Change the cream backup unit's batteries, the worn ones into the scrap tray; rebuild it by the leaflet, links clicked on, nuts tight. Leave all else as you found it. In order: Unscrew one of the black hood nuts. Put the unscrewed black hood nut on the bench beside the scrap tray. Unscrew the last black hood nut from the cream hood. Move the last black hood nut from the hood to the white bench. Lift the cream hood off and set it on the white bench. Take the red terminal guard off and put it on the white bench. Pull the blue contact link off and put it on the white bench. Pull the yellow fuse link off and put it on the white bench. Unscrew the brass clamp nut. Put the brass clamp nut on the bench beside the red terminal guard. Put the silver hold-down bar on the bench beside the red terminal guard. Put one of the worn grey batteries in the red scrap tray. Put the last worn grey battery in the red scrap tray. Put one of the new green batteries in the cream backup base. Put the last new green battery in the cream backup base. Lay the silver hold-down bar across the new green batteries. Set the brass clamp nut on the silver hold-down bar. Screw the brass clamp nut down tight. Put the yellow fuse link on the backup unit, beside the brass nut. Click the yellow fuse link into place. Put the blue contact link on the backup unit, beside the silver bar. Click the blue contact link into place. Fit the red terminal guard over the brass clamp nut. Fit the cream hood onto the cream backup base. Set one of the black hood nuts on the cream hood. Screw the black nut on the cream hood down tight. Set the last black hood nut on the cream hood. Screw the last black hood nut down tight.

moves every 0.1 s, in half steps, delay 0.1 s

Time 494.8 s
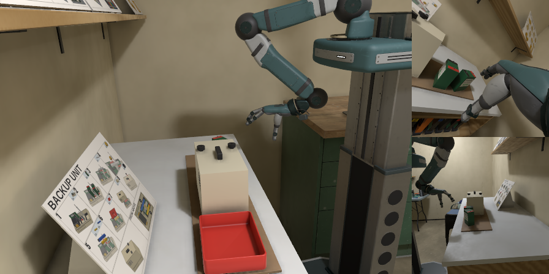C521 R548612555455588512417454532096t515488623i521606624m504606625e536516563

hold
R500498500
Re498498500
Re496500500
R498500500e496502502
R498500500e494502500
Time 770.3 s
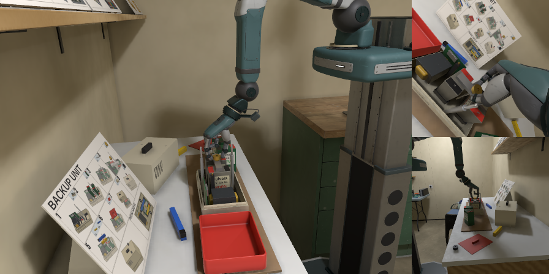C521 R503614501499600502405500470015t514527624i516570625m507544566e541474516

hold
Rt501504499i500496499m500500502
Rt500511498i501489498
Rt500516497i502484497
Rt497514497i502485497m500500501
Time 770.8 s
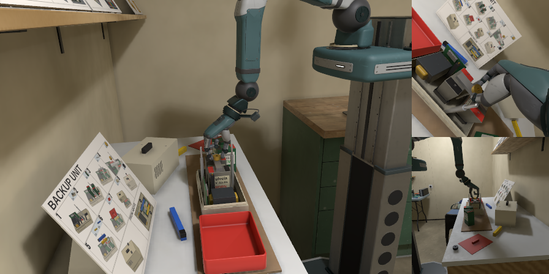C521 R503614502500600502405500470010t516530624i515566624m507544569e541474516

Rt497514497
Ri503486496
Rt497515496i504486496
Rt496516496i505486496
Rt497517496i505485496m500500501
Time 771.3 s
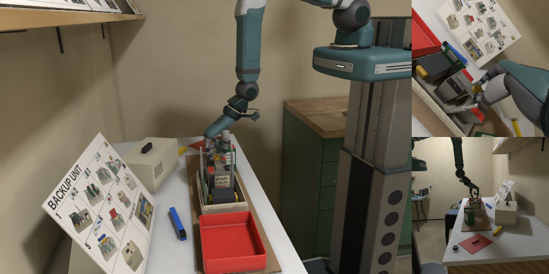C521 R503614501500600502404500470009t513531625i517565625m507544570e541474516

Rt498518497i504484496
Rt500518497i502484496
Ri500484495
Rt496503500i503497500
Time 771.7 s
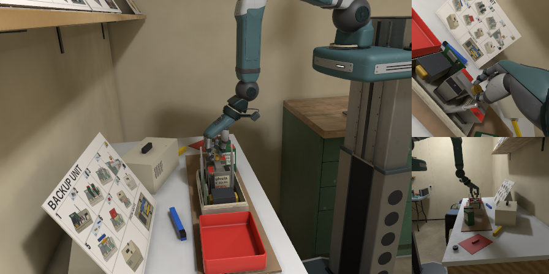C521 R503614502499600502404500470003t505535625i526562625m507544571e541474516

Rt495500500i504500500
Rt495498500i504502500
Rt500496500i501504500
Rt506493500i494507500
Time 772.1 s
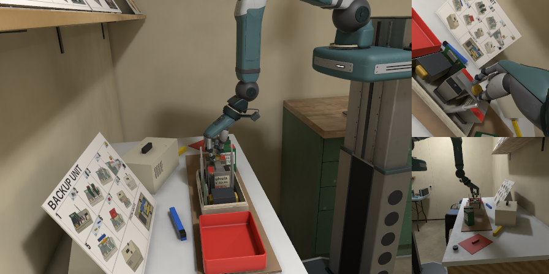C521 R503614502500600502404500470002t498535625i531561625m507544571e541474516

Rt513492500i487508500
Rt515493500i485506500
Rt511498499i490501499
Rt506506498i496493498
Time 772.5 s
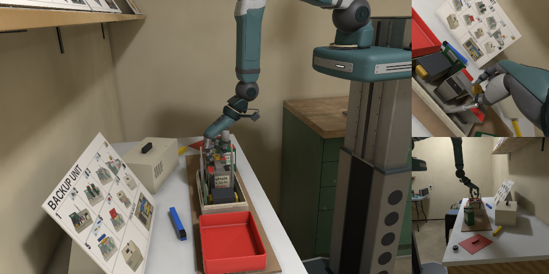C521 R503614502500600502404500470014t510528625i519569625m507544571e541474516

Rt503514497i501486497
Rt501515497i502485497
Rt498514497
Ri502487497
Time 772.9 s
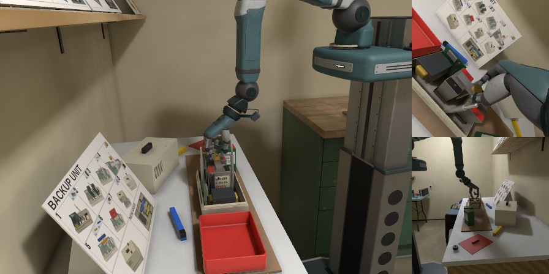C521 R503614502500600502405500470009t515531624i515565625m507544571e541474516

Rt497514496i504486496
Rt497515496i505486496
Rt497516497i505485496
Rt497517497i503485496
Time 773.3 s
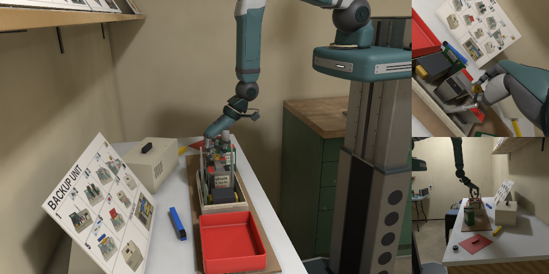C521 R503614502500600502404500470008t511531624i520565625m507544571e541474516

Rt499518497i502484496
Rt501518497
Ri499485495
Rt496501500i503499500
